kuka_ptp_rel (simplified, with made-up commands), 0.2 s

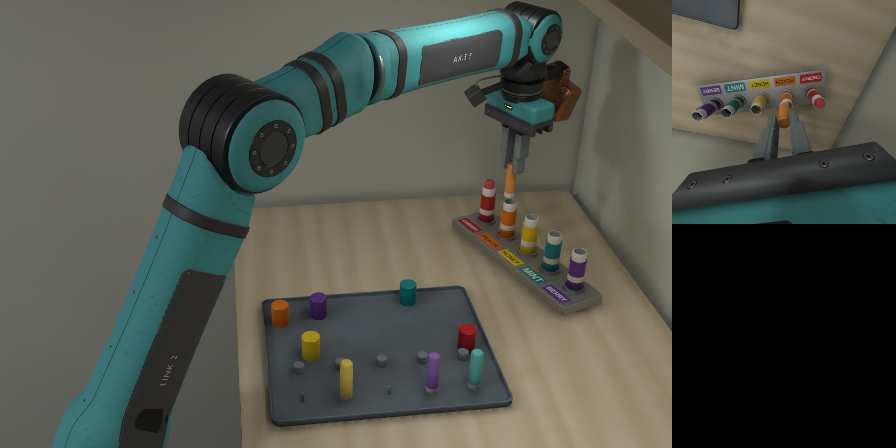R joints -49 26 68 0 86 9, 620 648 166, 0 -1 -100, -64 76 0, 16. Camera 486 -692 823, -10 86 -51, 99 12 0

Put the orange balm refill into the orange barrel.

PTP_REL {A1 -0.05, A2 0.25, A3 -0.12, A4 0.00, A5 -0.14, A6 0.05}
GRIP(13.0)
